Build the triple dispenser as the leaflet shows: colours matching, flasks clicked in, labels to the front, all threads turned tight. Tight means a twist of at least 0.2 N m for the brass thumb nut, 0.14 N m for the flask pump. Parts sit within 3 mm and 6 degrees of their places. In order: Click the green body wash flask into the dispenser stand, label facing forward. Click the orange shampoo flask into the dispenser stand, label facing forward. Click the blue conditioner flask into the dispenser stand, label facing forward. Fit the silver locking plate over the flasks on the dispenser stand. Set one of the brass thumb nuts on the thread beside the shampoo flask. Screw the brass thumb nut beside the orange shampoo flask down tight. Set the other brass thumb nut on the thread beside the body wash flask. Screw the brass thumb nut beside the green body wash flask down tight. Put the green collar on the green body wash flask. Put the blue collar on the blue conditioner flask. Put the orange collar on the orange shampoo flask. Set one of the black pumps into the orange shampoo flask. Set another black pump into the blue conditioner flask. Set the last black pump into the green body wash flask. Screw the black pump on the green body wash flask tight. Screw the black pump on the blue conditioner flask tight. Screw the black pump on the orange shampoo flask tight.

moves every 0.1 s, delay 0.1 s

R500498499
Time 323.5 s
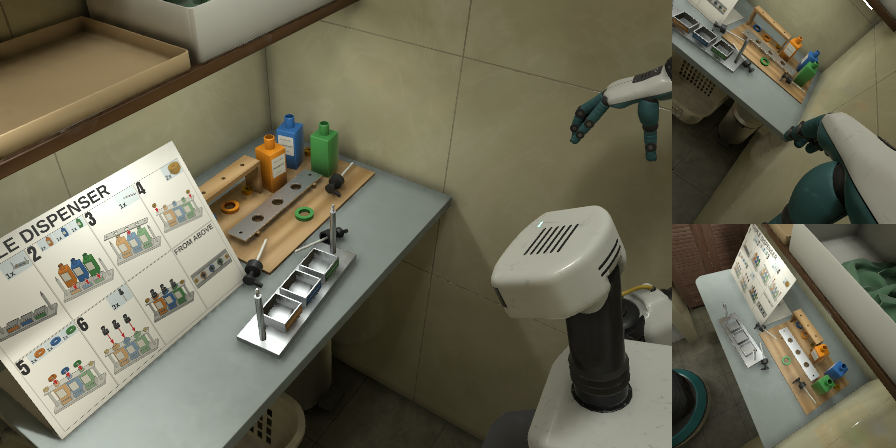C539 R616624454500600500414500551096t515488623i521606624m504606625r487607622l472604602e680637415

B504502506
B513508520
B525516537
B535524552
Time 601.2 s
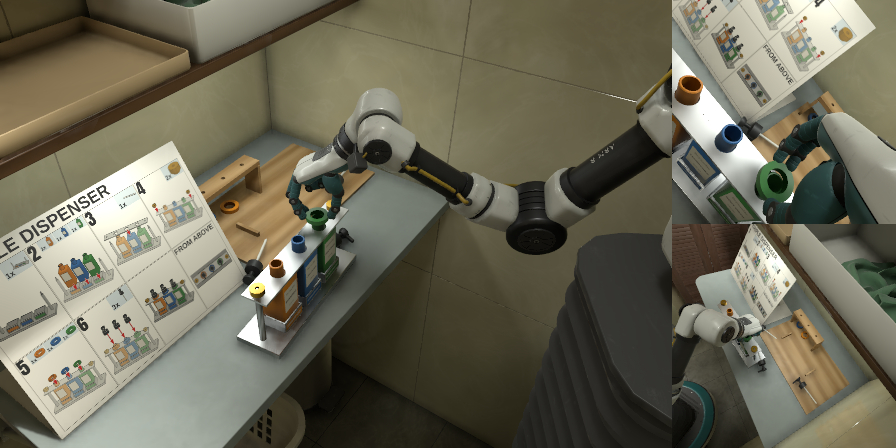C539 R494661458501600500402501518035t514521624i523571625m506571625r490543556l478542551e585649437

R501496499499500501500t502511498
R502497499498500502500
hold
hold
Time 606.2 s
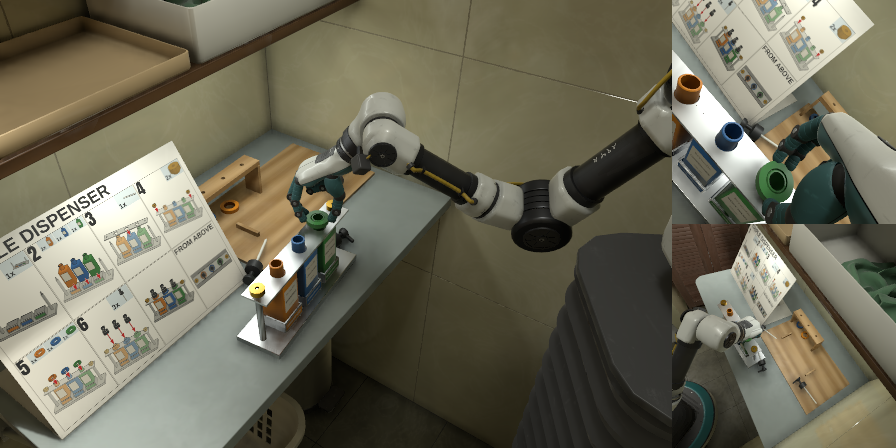C539 R494663458498600497402499518036t514520624i524571626m507571625r490543556l478542551e588650439

R501504498
R501504498
R501503499
R501503499
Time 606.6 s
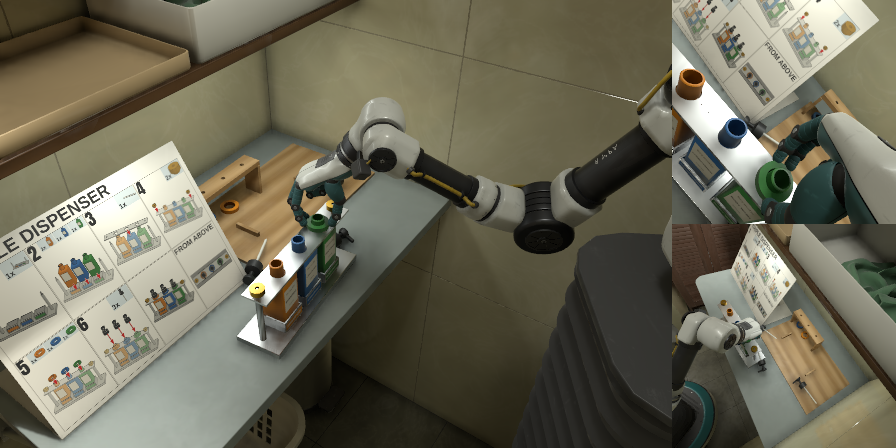C539 R494665458498600497402499518036t515520624i524571626m507571625r490543557l478542551e589650439

R501503499
R500503499
R501498499t501510499i499495499m500496499r500500499
hold
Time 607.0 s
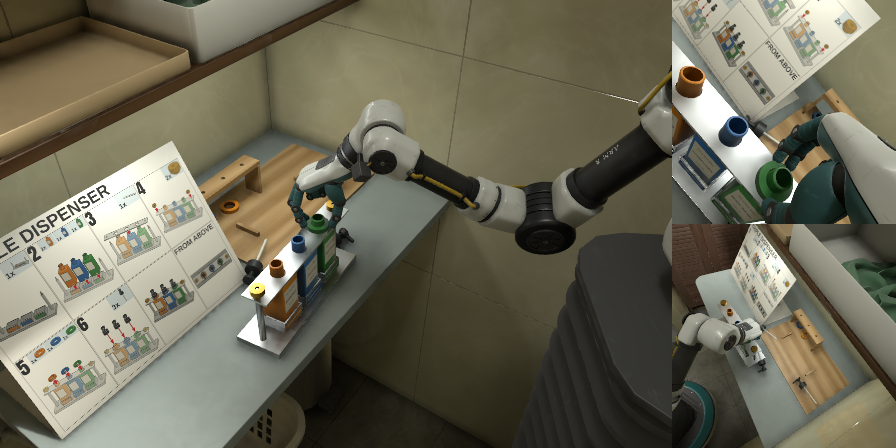C539 R494666458498600497402499518036t515520624i524571626m507571625r490543557l478542551e590650438

hold
R500499499
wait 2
Rt501506499i499497499m500497499
Rt500501500i500499500m500499500
Rt500498500i500502500m500502500
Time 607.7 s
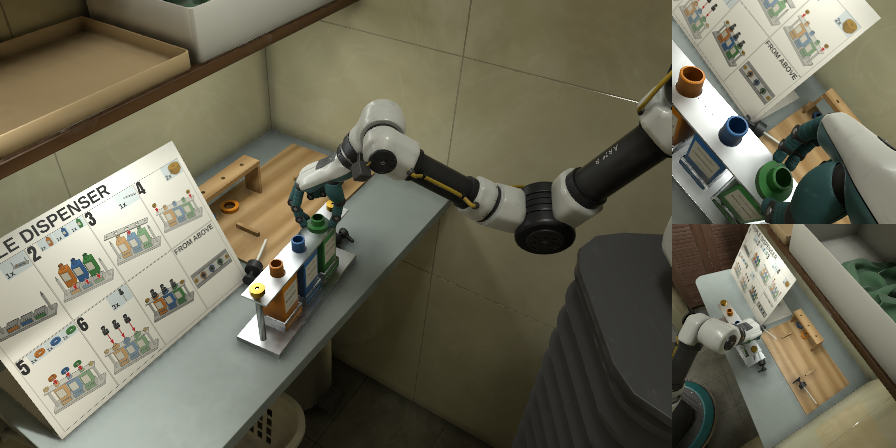C539 R494666458498600497402499518036t515520625i524571626m507571625r490543556l478542551e590650439

Rt500496500i500504500m500504500
Rt500493500i500508500m500508500r500499501l500499501
Rt500495500r500497503
Rt500499500i500503500r500498506l501498505
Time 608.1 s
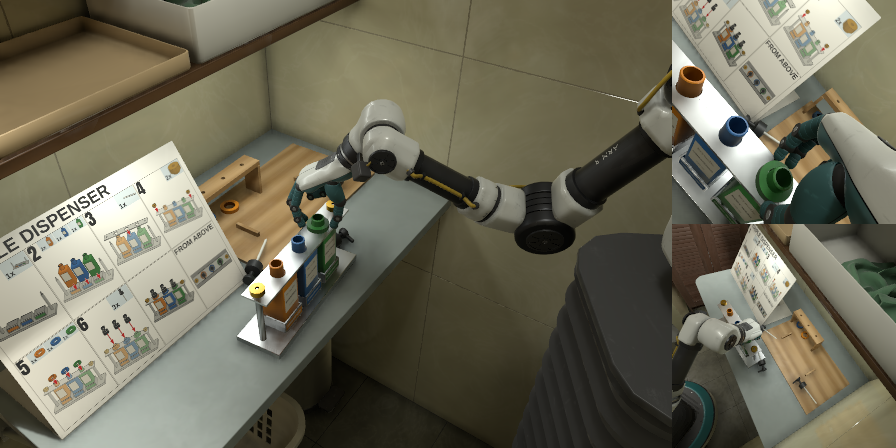C539 R494666458498600497402499518045t515516625i524576626m507575625r490542556l478541551e590650439

Rm500501500
Rr500500503l500499503
Rr500500502l500500502
Rr500500502
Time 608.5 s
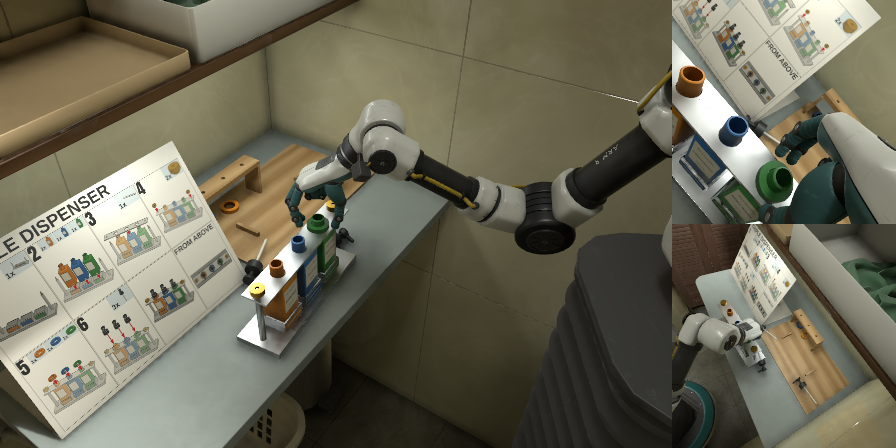C539 R494666458498600497402499518050t515515625i524579626m507579625r490540563l478539556e590650439

Rr500500502l500500502
R501495499r500500502
R501490499r500500502l500500502
R503482499500499501500
R507475497500499502500l501500501
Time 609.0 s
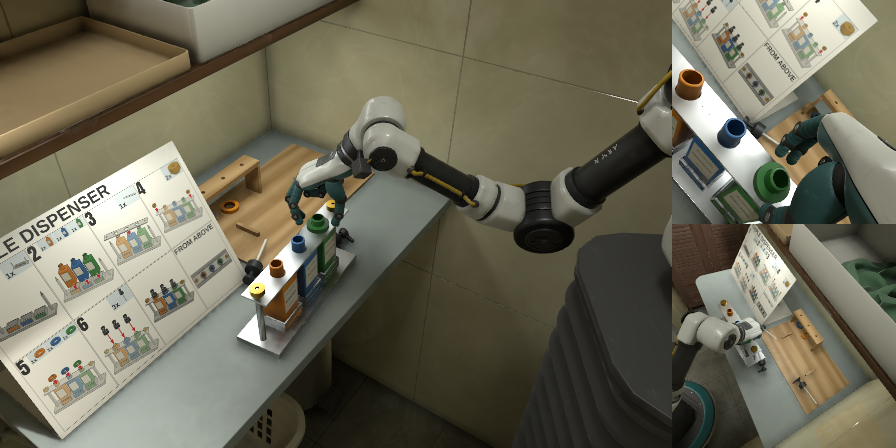C539 R494664458498600497402499518050t515515625i524579626m507579625r490540565l478539559e589650439

R515471494501499502500
R526468491500500500500
R532469489
R528475490
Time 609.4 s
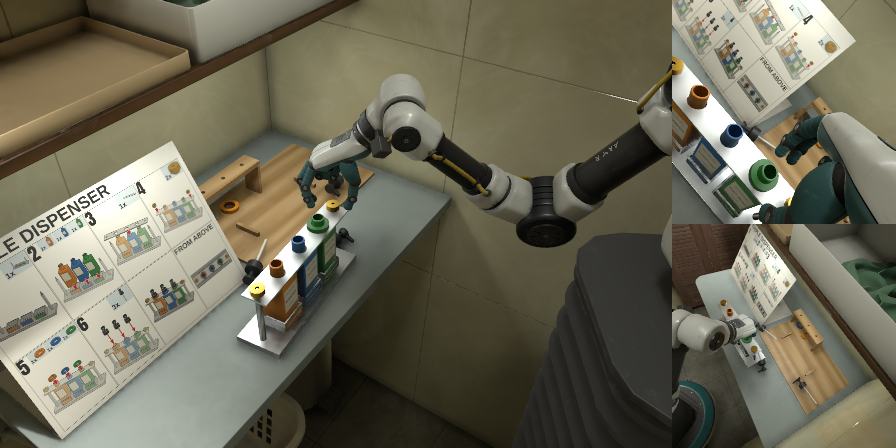C539 R502652456496600497402497518050t515515625i524579626m507579625r490540566l479539559e591650442

R519483492500500498500
R509491495
hold
R500499499
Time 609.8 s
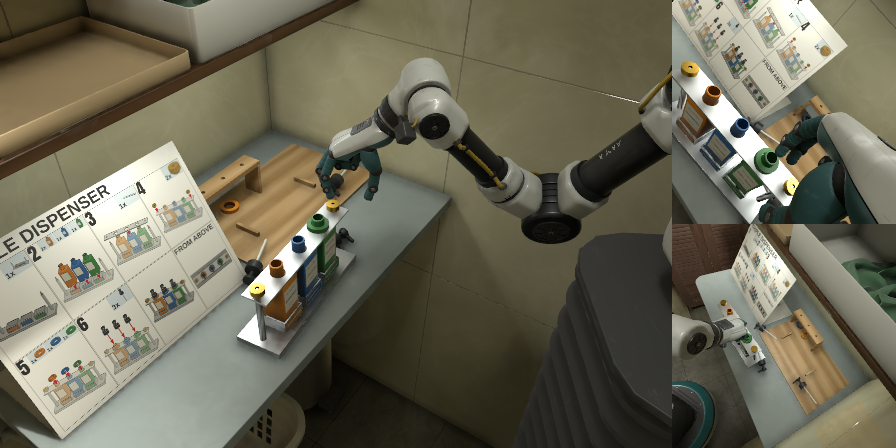C539 R509646453497600497402498518050t515515625i524579626m507579625r490540566l479539559e594650444

hold
Rt502501500i500502500
Rt524514499i500511500m500508502r500499504l500500501
Rt547535489i502534493m499530501r499504528l500499512
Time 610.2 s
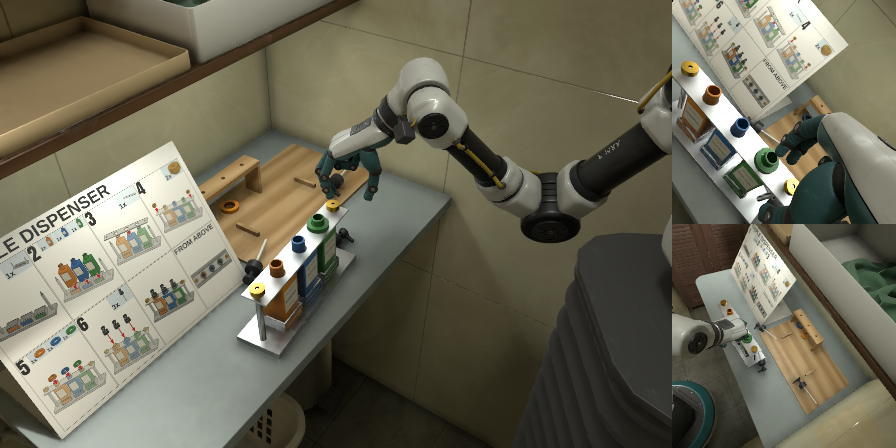C539 R509646453498600497402498518050t517516625i524581626m507580626r490540566l479539559e594650445

Rt549556472i502553478m499549493r494541552l494514536
Rt524565458i502549472m498560476r490593533l483554540
Rt492557460i501526481r491595500l480579512
Rt485531477i501510490m499519485r499559478l487564488
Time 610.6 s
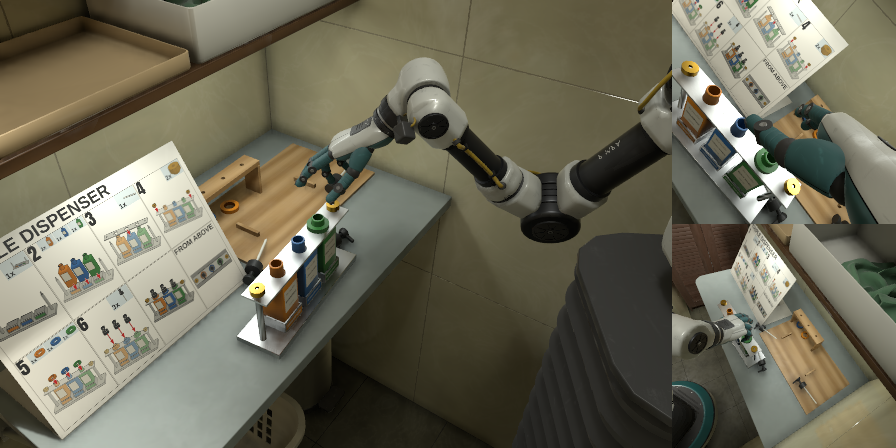C539 R509647453498600497402498518044t573582589i526639602m505642613r482608620l467574605e594650445

Rt489511494i500501498l495523489
Rt498497505i501494506m500484512r502499501l498504496
Rt494490512i501483515m500434522r503457521l500488508
Rt486484516i502478517m500397490r506409505l511446511
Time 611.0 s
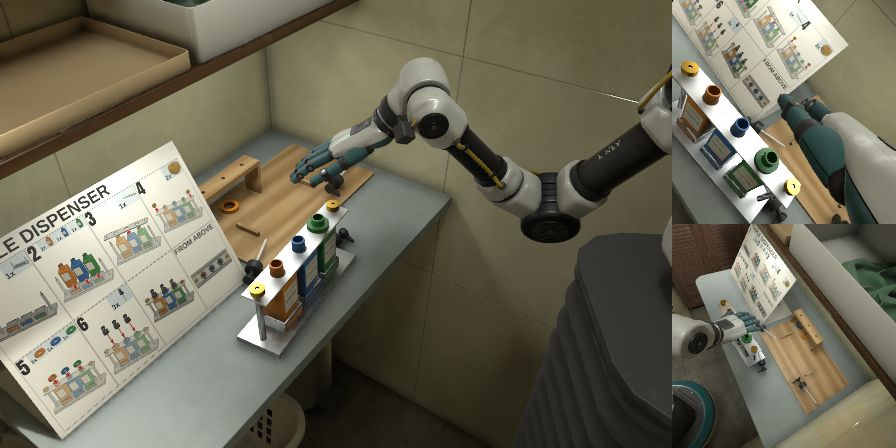C539 R509646453498600497402498518025t559599579i527638602m505639614r482638604l458616591e594650445

Rt477484512i501477515m501415446r507406457l519423482
Rt481489507r505446441l516441455
Rt490493502i500492504l511478459
Rt497497499i500496502m500500493
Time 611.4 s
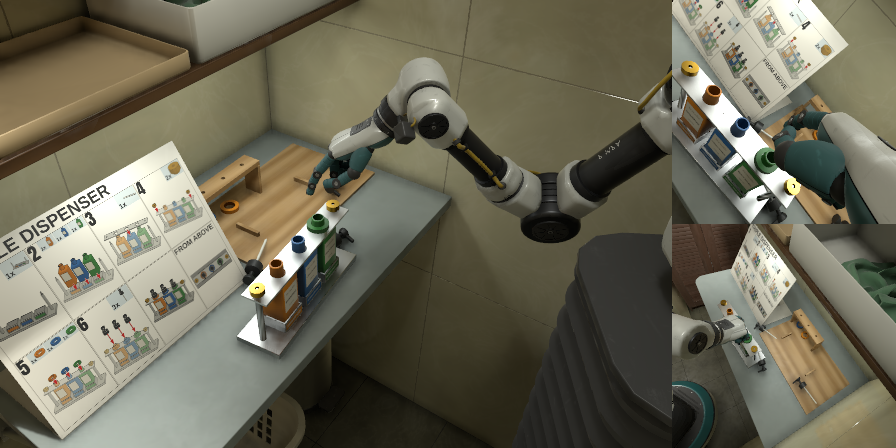C539 R509646453498600497402498518000t535582594i529613620m506540570r490536567l478536566e594650445

Rt499497501i500498501m500501495r500501495l501500494
Rl500500498 B501499502
Rt500498501l500500498 B503496510
Rr500500499l500501499 B506491524
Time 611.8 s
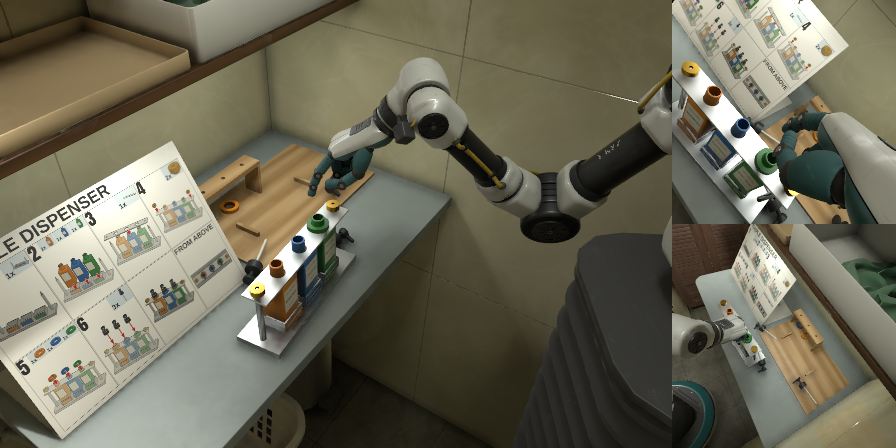C539 R508646453498600497401498517000t533579595i529610621m506541564r490538559l478536556e594650445

B510486538
Rl500501499 B514482549
B517478559
B520475567
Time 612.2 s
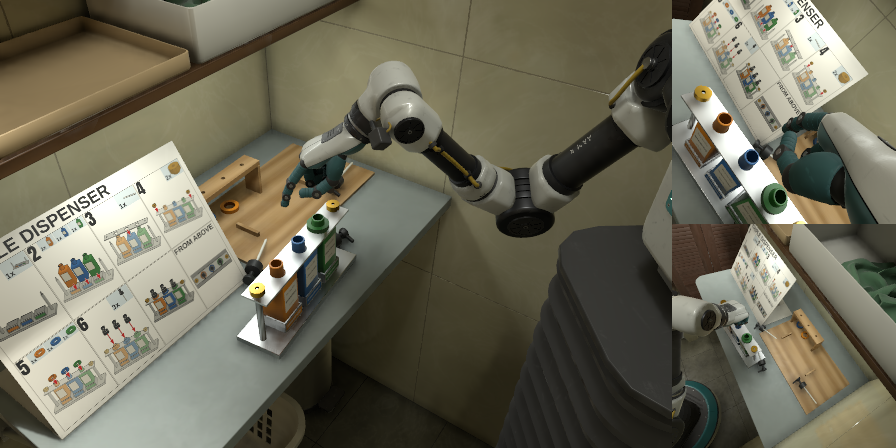C539 R494646446498600497400498505000t533578595i529610621m506541564r490537559l478537555e582649448

B521473573
B522472576
B522473574
B521475570
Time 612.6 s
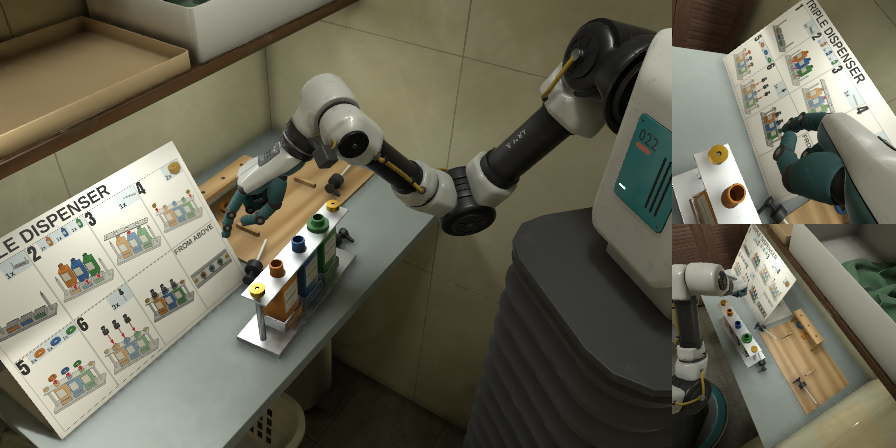C539 R471647429499600497401498483000t533578595i529610621m506541564r490537559l478537555e558650449

B518477564
B515480554
B512484543
B509488531
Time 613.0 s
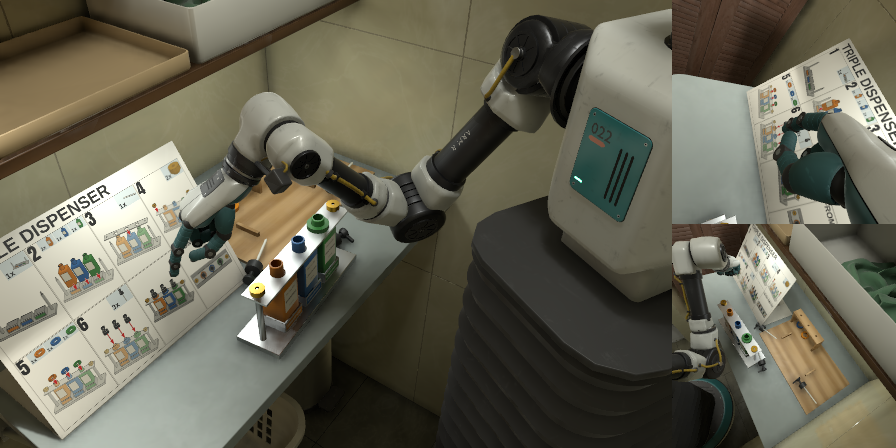C539 R457647413500600497406499467000t533578595i529610621m506541564r490537559l478537555e536650446

B505493517
hold
hold
hold
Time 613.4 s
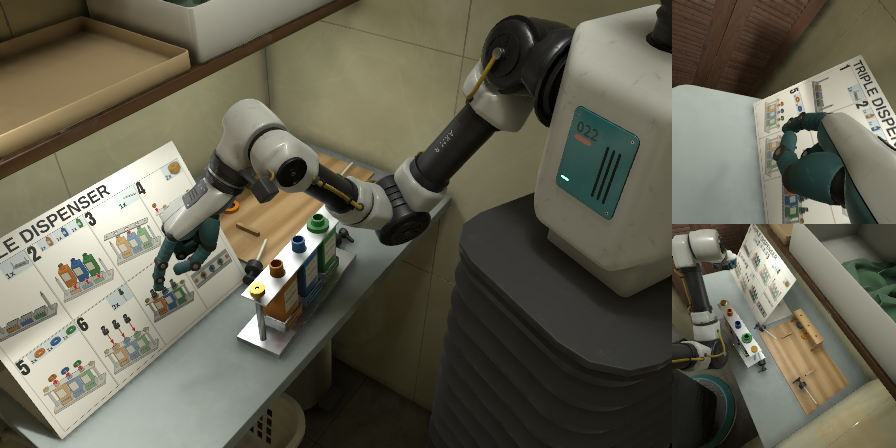C539 R452647406500600497408499462000t533578595i529610621m506541564r490537559l478537555e529650444

hold
hold
hold
hold
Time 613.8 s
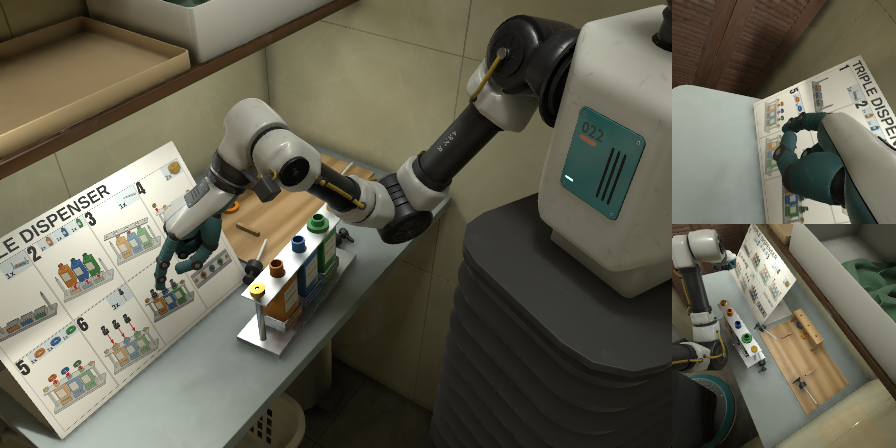C539 R453646406500600496408498462000t533578595i529610621m506541564r490537559l478537555e529650445

hold
hold
R504501508501505501500
R506504519502510501500
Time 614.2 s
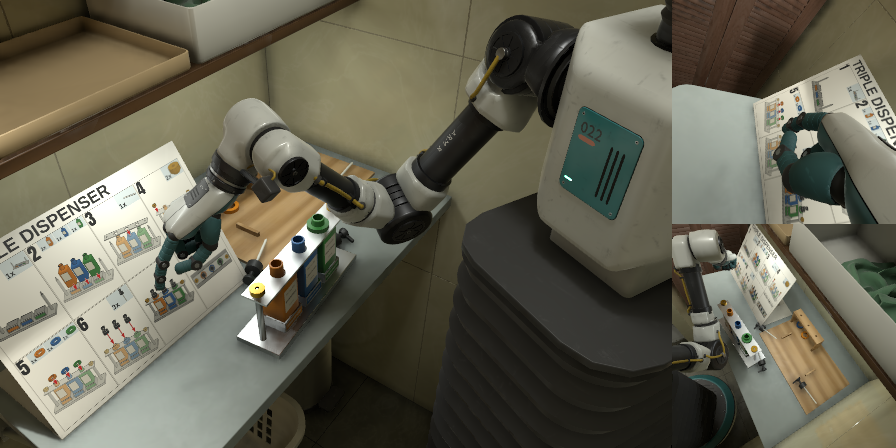C539 R453647406500600497407498462000t533578595i529610621m506541564r490537559l478537555e529650445

R510508532503516502500
R513510541503521503500
R515512548504524504500
R515513551505526505500
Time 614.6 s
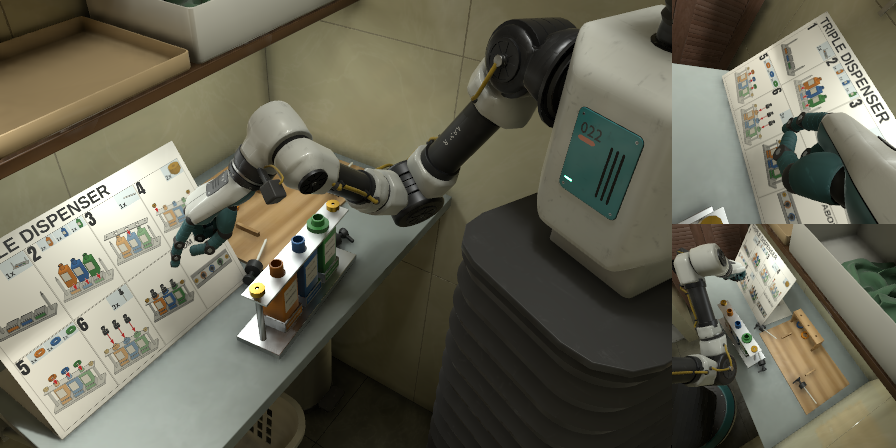C539 R456650419497600500402497482000t533578595i529610621m506541564r490537559l478537555e536650457

R515513552505526506500
R516514553506526507500
R515514551506525508500
R514515552506526509500
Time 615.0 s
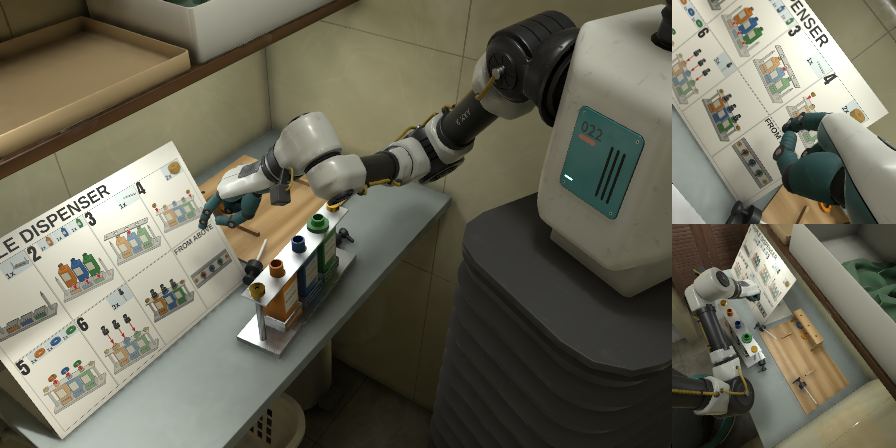C539 R463657444489599511404487523000t533578595i529610621m506541564r490537559l478537555e548643479

R513515552506524510500
R514516553506523511500
R513516552506521513500
R512518552505520514500
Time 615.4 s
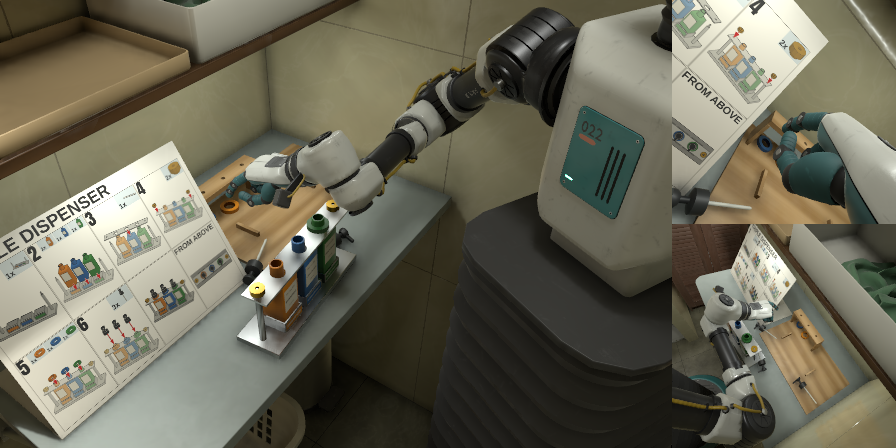C539 R469664467480595524420470552000t533578595i529610621m506541564r490537559l478537555e555628498

R511520551504516514500
R509522550502511514500
R506527545497503512500
R503532540493497511500
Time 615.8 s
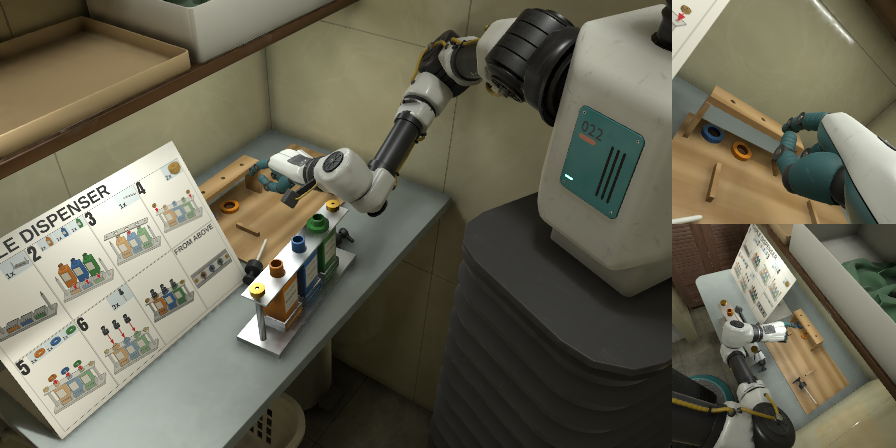C539 R473673489467588533439453564000t533578595i529610621m506541564r490537559l478537555e557613507

R500536529488492506500
R498540520483489501500
R496535509483489497500
R495528503486492494500
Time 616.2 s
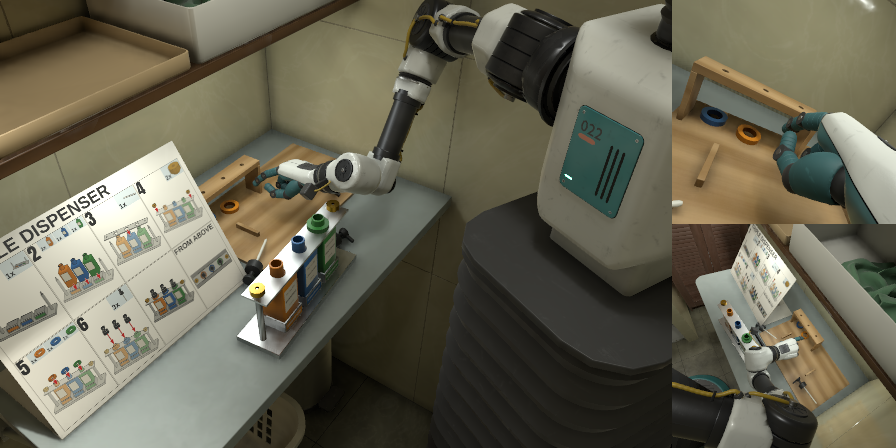C539 R472687500458589515435459564000t533578595i529610621m506541564r490537559l478537555e552598512

R493520499490494494500
R491514498493496496500
R493507498496498498500
R497502498
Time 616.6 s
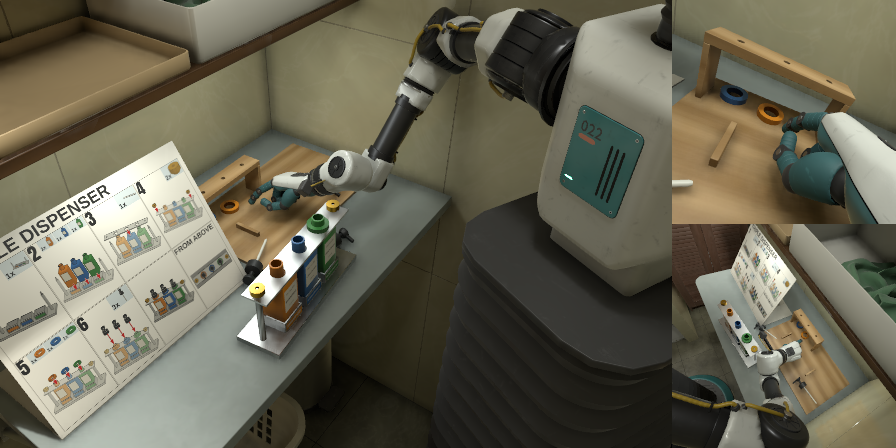C539 R470697500464593495427475563000t533578595i529610621m506541564r490537559l478537555e556603511

hold
R500498499
hold
hold
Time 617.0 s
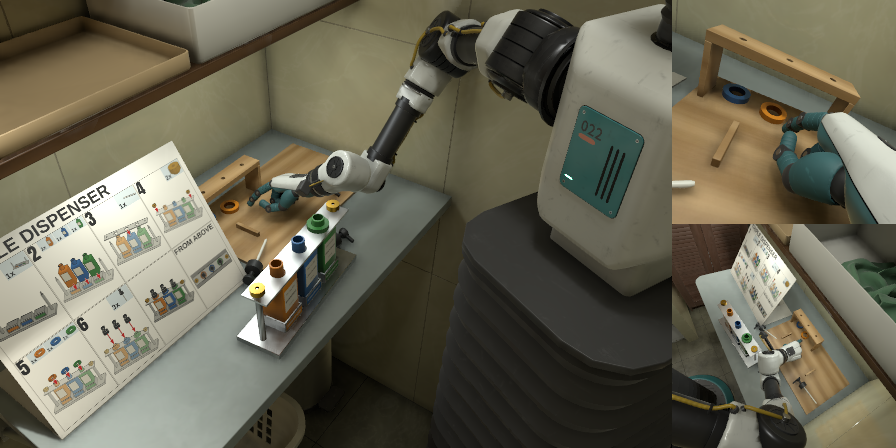C539 R469698500464593495427475563000t533578595i529610621m506541564r490537559l478537555e557604511

R498498499
R496498499499499500500
R493498499
R491498499499500499500
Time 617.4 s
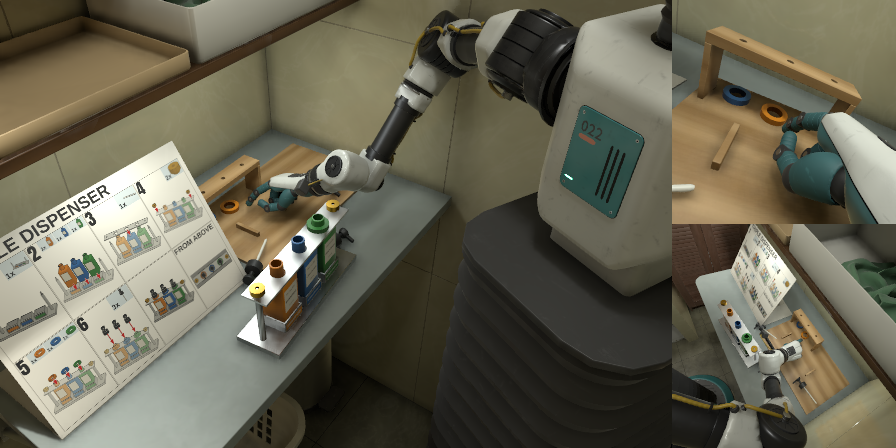C539 R469698500464593494426476563000t533578595i529610621m506541564r490537559l478537555e557604511

R488498499498500498500
R487498499498499498500
R487498500498499499500
R488498502
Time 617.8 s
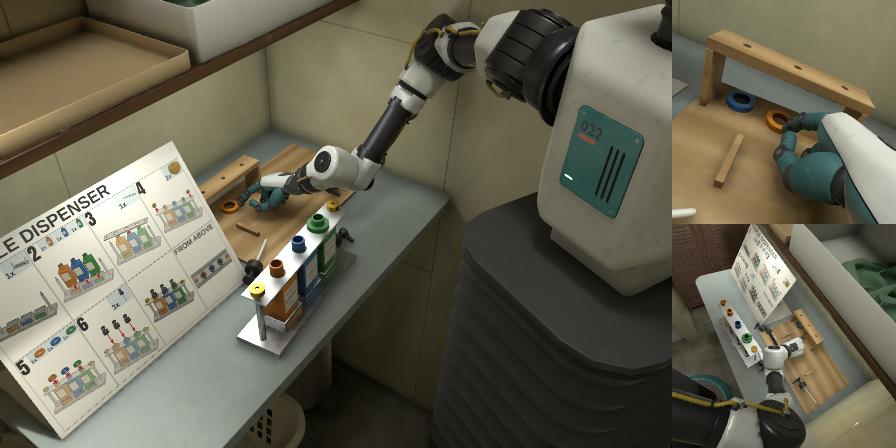C539 R463698500466594491425479563000t533578595i529610621m506541564r490537559l478537555e555606510

R490497503499500500500
R492497502
R493497501
R494498500499500499500
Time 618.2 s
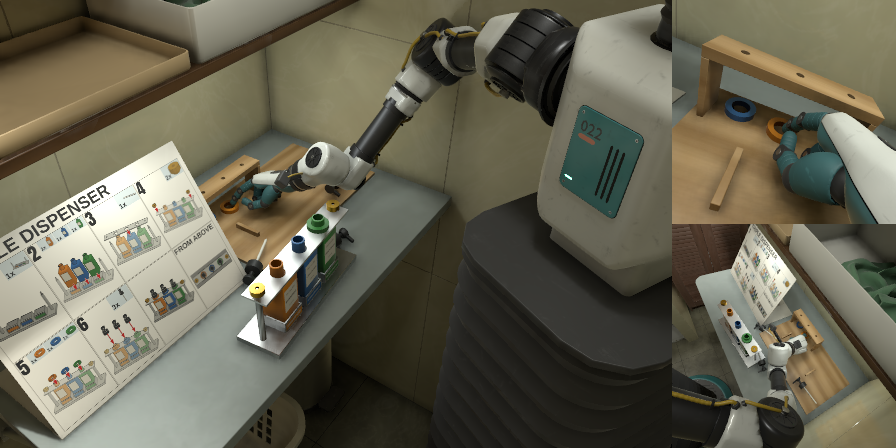C539 R459698502466594489425480563000t533578595i529610621m506541564r490537559l478537555e554607509

hold
R499499499
R500500499
R500501499
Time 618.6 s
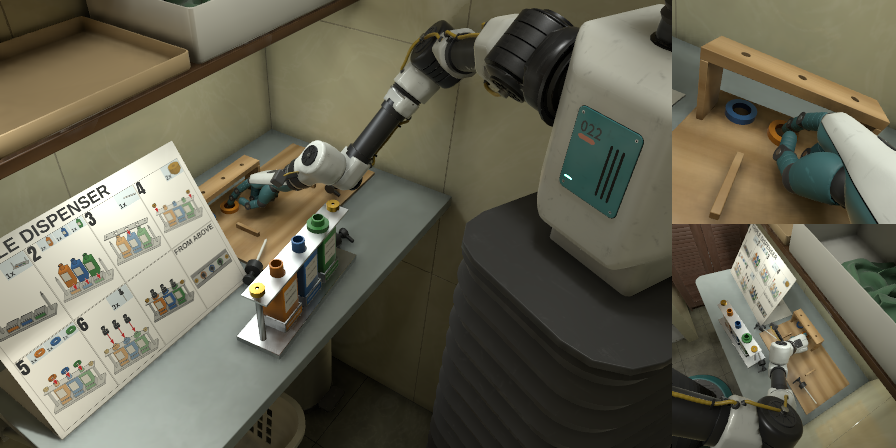C539 R458698502467594488425482563000t533578595i529610621m506541564r490537559l478537555e554608509

R500502499
R500502499
R500501499
R500500499
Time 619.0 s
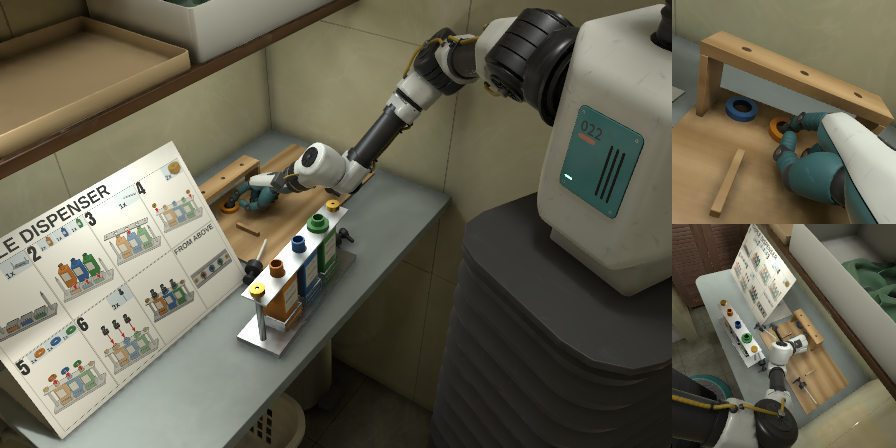C539 R458699502467594488425482564000t533578595i529610621m506541564r490537559l478537555e555612508

R501499499501501500500
R504499498
R507498497500501500500
R509498497500502499500
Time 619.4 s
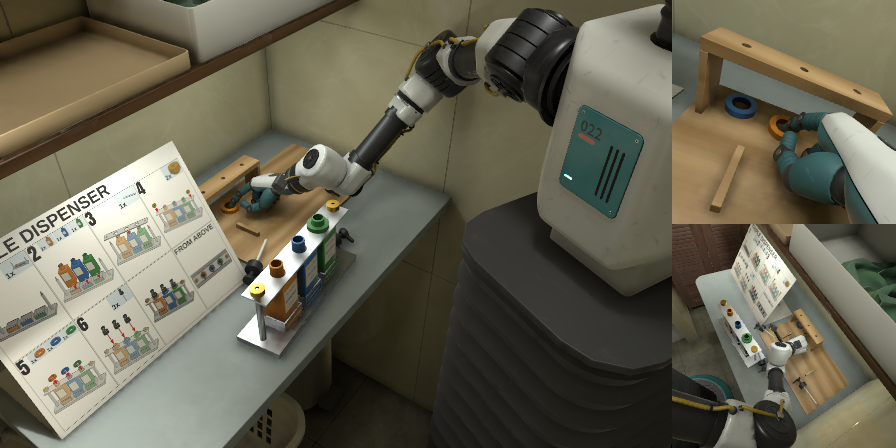C539 R459700502467594489426481564000t533578595i529610621m506541564r490537559l478537555e556612507

R510498498500503498500
R511498497
R512498498501503499500
R512498499501503499500
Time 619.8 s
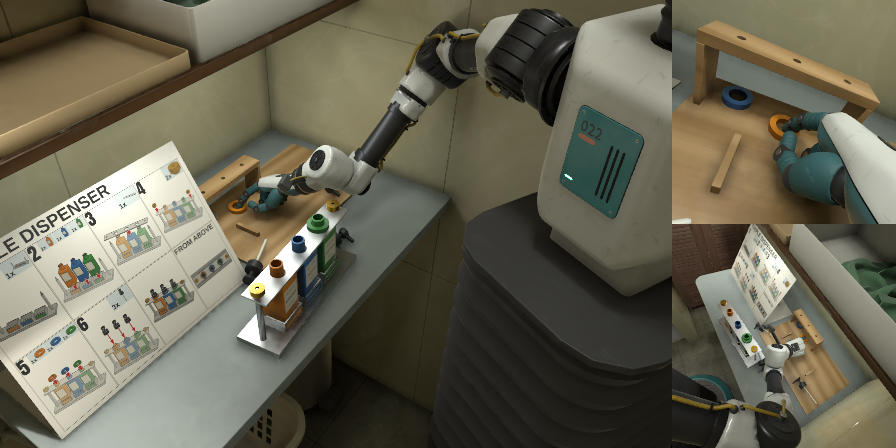C539 R464700501468594490427483567000t533578595i529610621m506541564r490537559l478537555e556609509

R511498501501504499500
R511498503501504499500
R511498504501504499500
R510498504500503499500
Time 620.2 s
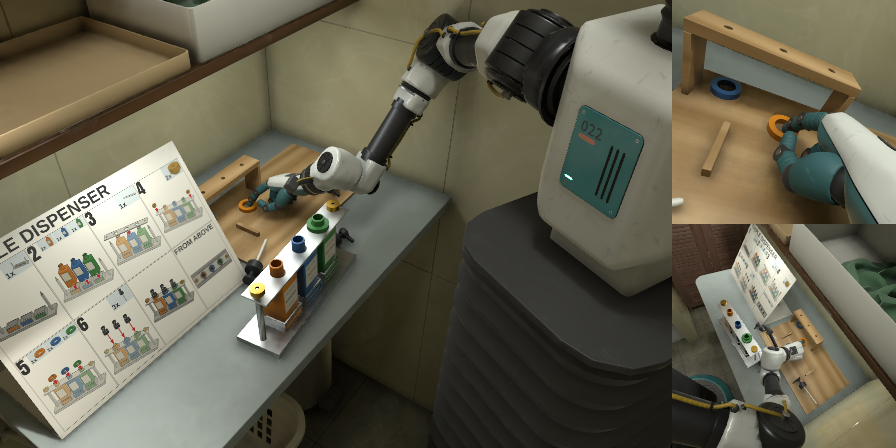C539 R468699502469595493431482570000t533578595i529610621m506541564r490537559l478537555e556606510

R510498504501504498500
R511498503501504498500
R511497503502505498500
R511497503502507498500
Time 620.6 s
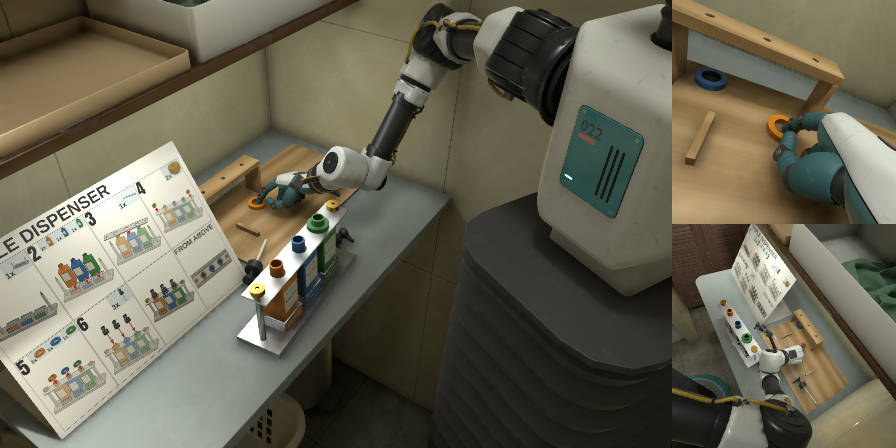C539 R473699504471595496435483574000t533578595i529610621m506541564r490537559l478537555e554601511

R510497503502508497500
R510498503503508496500
R510498503503508496500
R511498503503508496500
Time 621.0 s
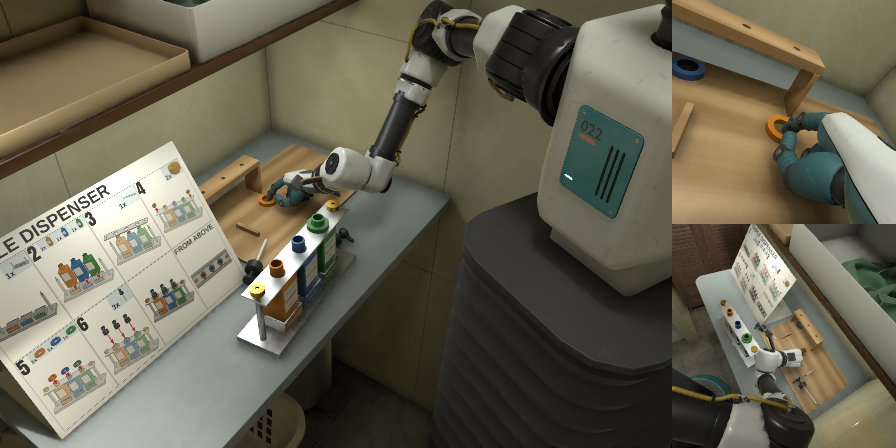C539 R478699506475597502443483580000t533578595i529610621m506541564r490537559l478537555e554600512

R510497504503507496500
R509497503502507497500
R507498503502506497500
R506498501502504498500
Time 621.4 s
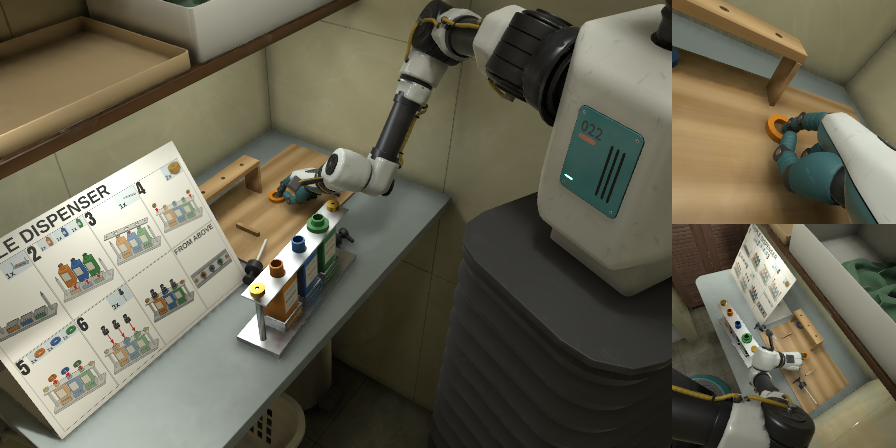C539 R482699508480598508451483586000t533578595i529610621m506541564r490537559l478537555e553599512

R503498500501502499500
hold
R500498500
hold
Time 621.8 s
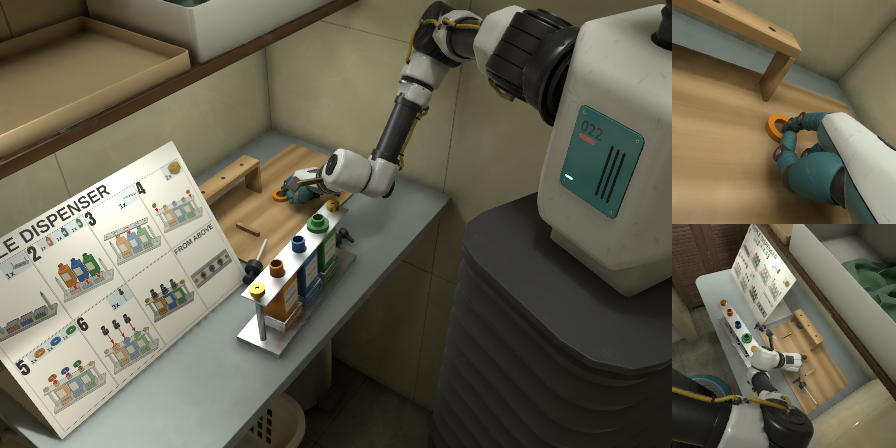C539 R483699509481598509453483587000t533578595i529610621m506541564r490537559l478537555e554600512

hold
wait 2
R499498498
R498498498
hold
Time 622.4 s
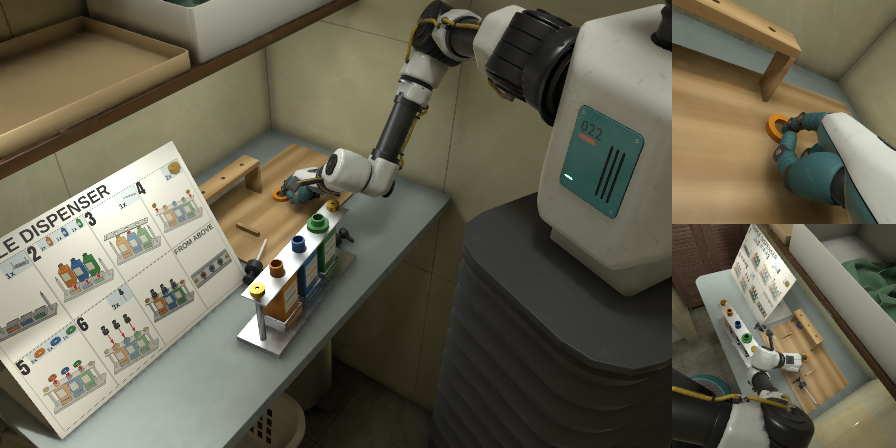C539 R483699509481598509453483587000t533578595i529610621m506541564r490537559l478537555e554600512

hold
R499496499501501501500
R498493500502501503500
R498491500503501504500
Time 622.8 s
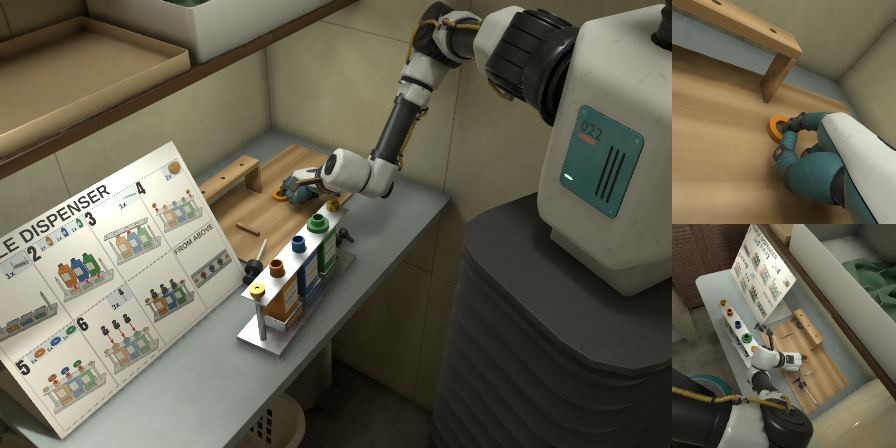C539 R483699509481598510453482587000t533578595i529610621m506541564r490537559l478537555e554601511

R498492500503501504500
R495494498502498503500
R492497495500494502500
R488499493499490502500
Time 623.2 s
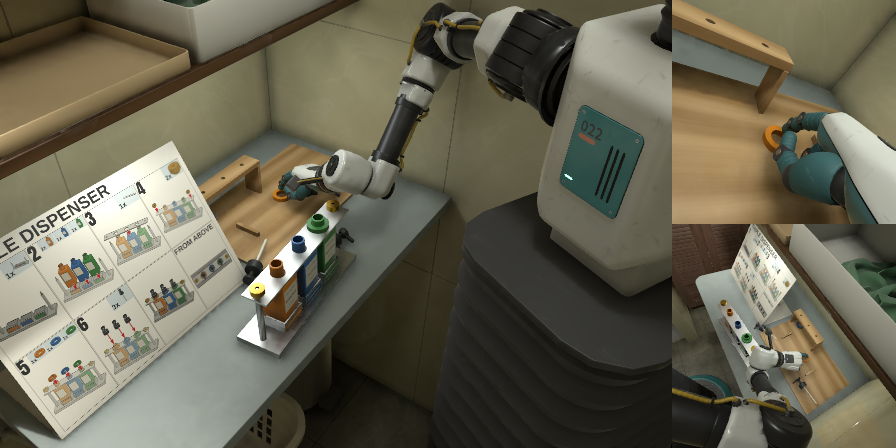C539 R481696509476596513455477586000t533578595i529610621m506541564r490537559l478537555e555601511

R484500491499488502500
R481500490499486502500
R480500489498484502500
R481500488498483502500
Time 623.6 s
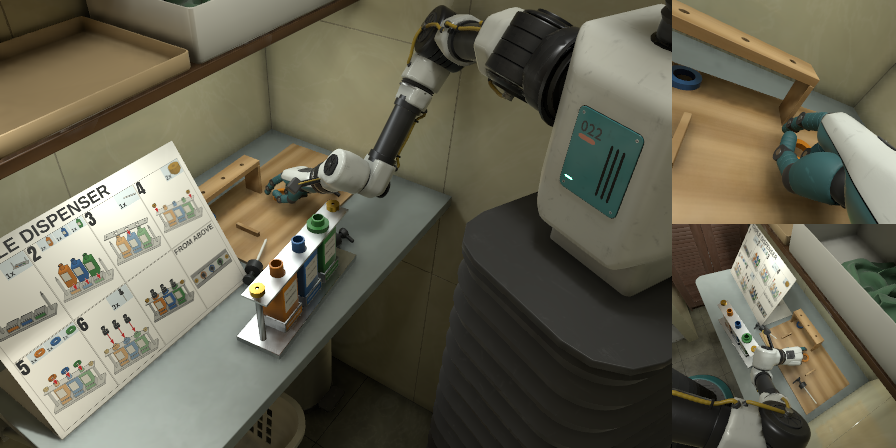C539 R475697506472596507442477578000t533578595i529610621m506541564r490537559l478537555e555602511

R483500487498484502500
R485501486498485502500
R487500486498485502500
R490500488499487502500
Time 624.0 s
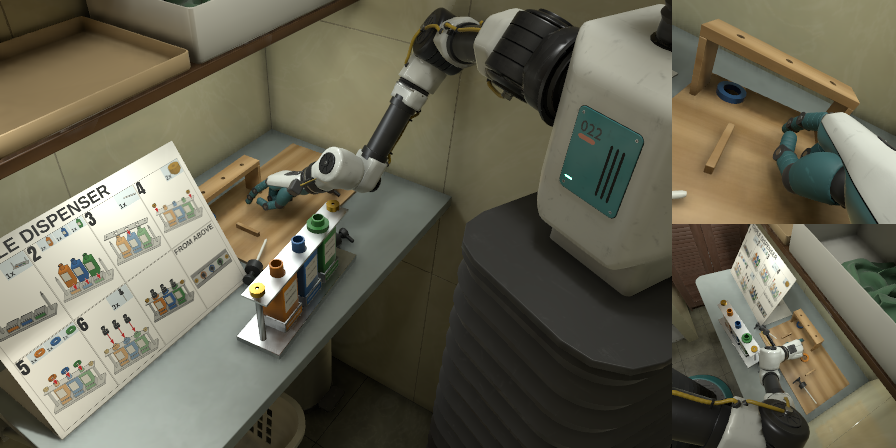C539 R467697501469595498426477563000t533578595i529610621m506541564r490537559l478537555e555604511

R491500489499490502500
R493500491499492502500
R494499493499494501500
R495498494499495501500
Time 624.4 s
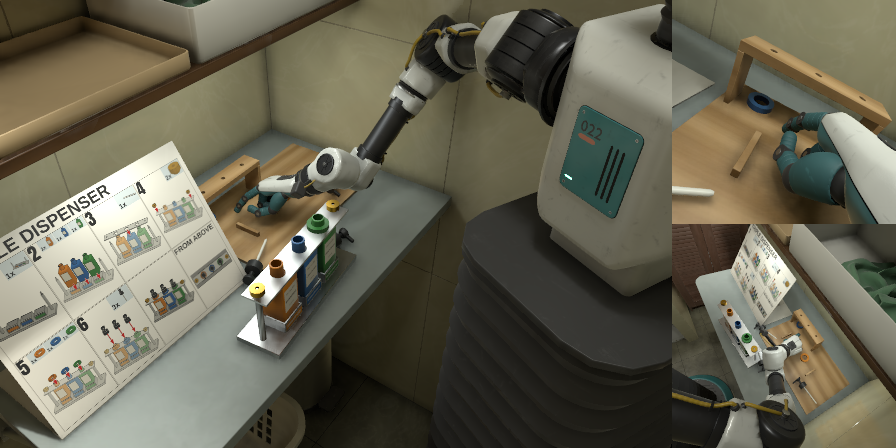C539 R463698496467594491417476550000t533578595i529610621m506541564r490537559l478537555e555606510

R495498495500495501500
hold
R499499498
hold
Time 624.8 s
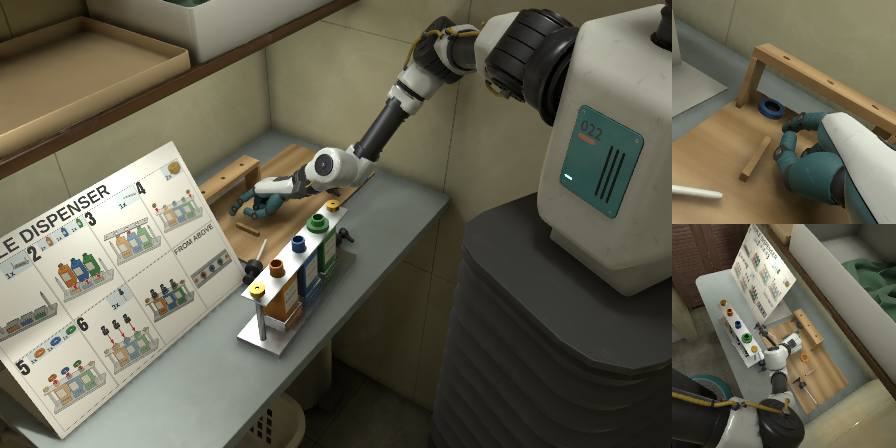C539 R462698495467594489414475545000t533578595i529610621m506541564r490537559l478537555e555607509

hold
R497498498
R494498498
R491499498499500501500
